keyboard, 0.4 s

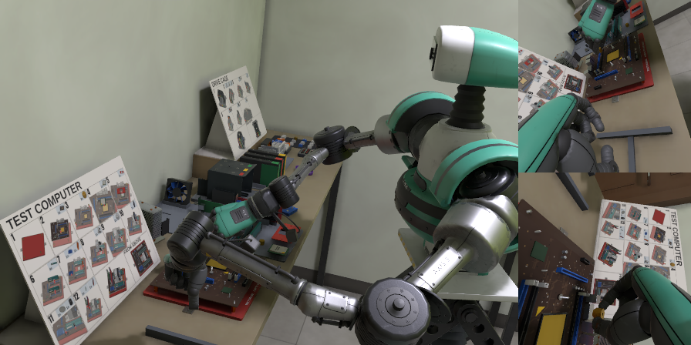R -52 637 1174, -46 77 44, -73 -4 -68, 4, tips 15 34 124, 16 60 125, 7 45 63, -10 43 56, -22 41 51. L -69 598 866, 1 100 0, 15 0 -99, 10, tips 17 -29 106, 17 -65 107, 6 -43 74, -10 -40 66, -21 -39 60. Base. Camera 1565, 3 35 94, 100 -10 0

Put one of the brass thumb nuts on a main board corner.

R> d46 f21 s90 x4
